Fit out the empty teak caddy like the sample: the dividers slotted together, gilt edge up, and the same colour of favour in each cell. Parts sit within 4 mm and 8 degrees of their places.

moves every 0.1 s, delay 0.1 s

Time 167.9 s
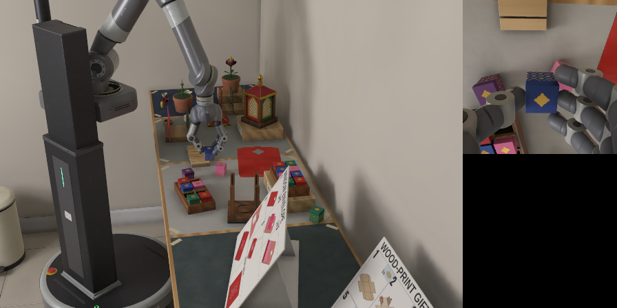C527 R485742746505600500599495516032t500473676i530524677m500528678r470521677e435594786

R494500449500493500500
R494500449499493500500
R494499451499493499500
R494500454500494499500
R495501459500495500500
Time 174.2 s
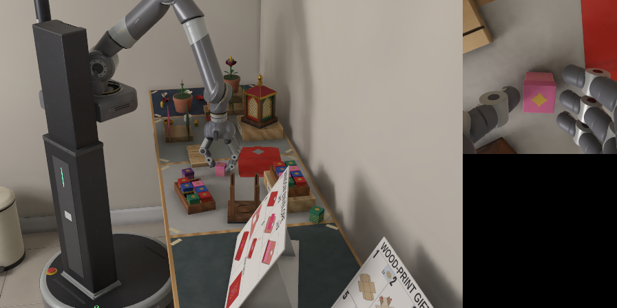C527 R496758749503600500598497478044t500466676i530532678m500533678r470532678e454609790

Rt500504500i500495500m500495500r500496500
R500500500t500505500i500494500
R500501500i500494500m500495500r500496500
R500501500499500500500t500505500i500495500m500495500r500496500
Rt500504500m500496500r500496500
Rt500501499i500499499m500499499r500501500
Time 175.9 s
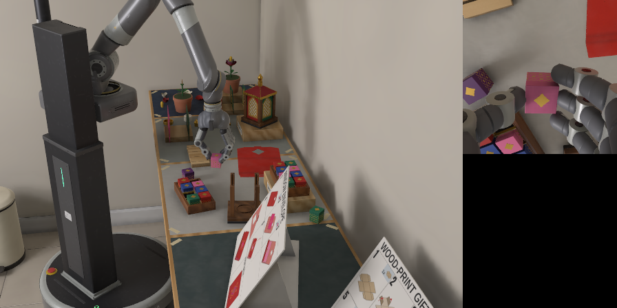C527 R489743735505600499600495494032t500473675i530520677m500528679r470524677e441599781

R476497453500484500500
R476500453500485500500
R477500456500485500500
R480500461500487499500
R483501466499489499500
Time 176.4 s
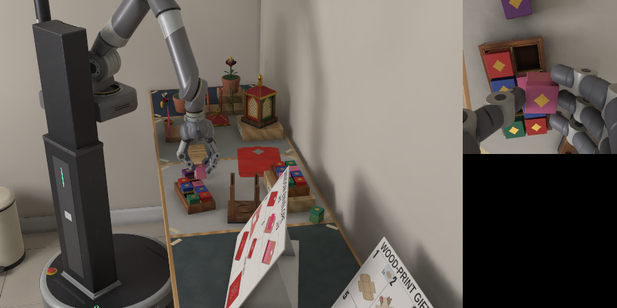C527 R478742712505600501598495521032t500473675i530520677m500528679r470523677e437600767

R486503472499492500500
R489505479500495500500
R493507487500497500500
R496507493
R499504498
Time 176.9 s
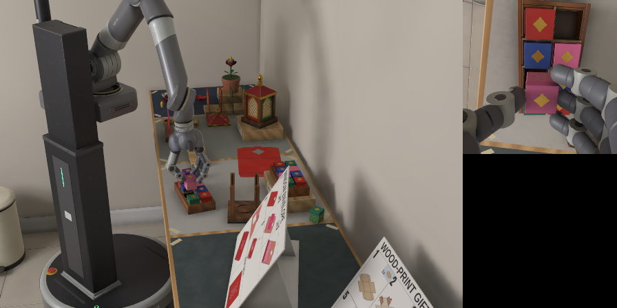C527 R471744698506600502594494535032t500473675i530520677m500528679r470523677e435603756

R500501500
hold
hold
R500503500500500499500
R499507500
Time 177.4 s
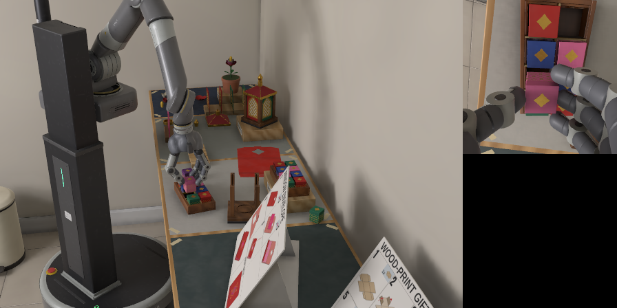C527 R470746697506600501593494535032t500473675i530520677m500528679r470523677e435603755

R499508500500500499500
R500508501
R500509500
R500509500
R500508500
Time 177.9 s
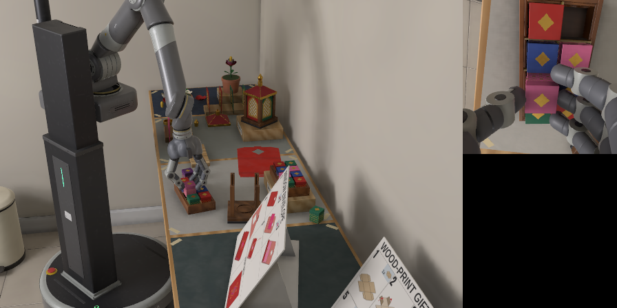C527 R470750697507600501593493535032t500473675i530520677m500528679r470523677e436605753

R500507500
R500504500
hold
hold
Rt500504500m500493499r500499500
R500499500t500501500m500498500r500499500
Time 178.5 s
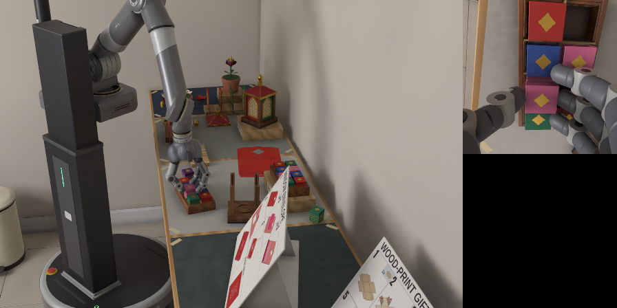C527 R470753697507600501593493535032t500473675i530520677m500528679r470523677e437607751

Rt500499500i500501500m500501500r500501500
R500498500t500498499i500503500m500502499r500503500
Rt500497499i500504500m500503499r500505500
Rt500496500i500505500m500504500r500505500
Rt500495500i500509500m500504500r500506500
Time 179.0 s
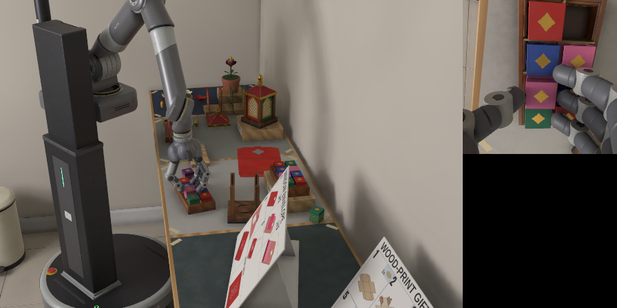C527 R470752697507600501593493535037t500471675i530523677m500531678r470526677e437606751

Ri500508501m500501500r500505501
hold
R500494500t500498500i500503500
R500485500i500502500r500501500e497492510
R499480500
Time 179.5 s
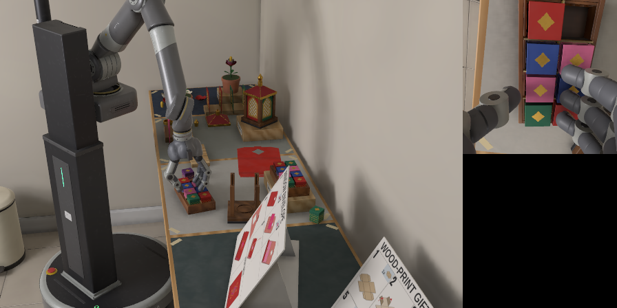C527 R470749697507600501593493535044t500466675i530532678m500533678r470532678e436605753

R500481501
R500488500
hold
R500499500
hold
R500500500
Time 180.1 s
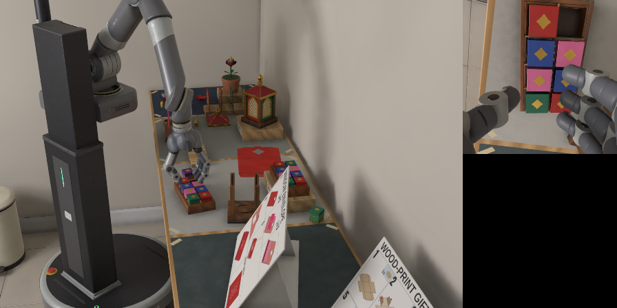C527 R470743697507600501593493535044t500466675i530532678m500533678r470532678e434602756

B501500496
B505500487
B509500475
R500500500 B514500463
B518499453
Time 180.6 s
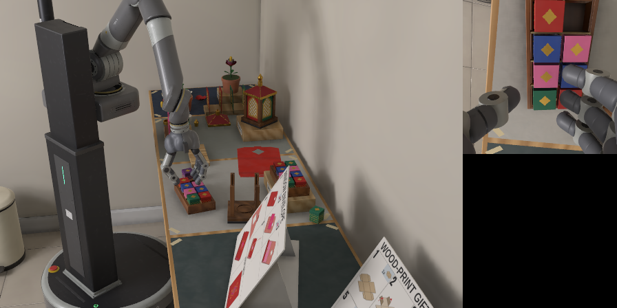C527 R468744694507600501595493530044t500466675i530532678m500533678r470532678e435602755

B521499443
R499500500 B523499437
B526498431
B527498427
B528498427
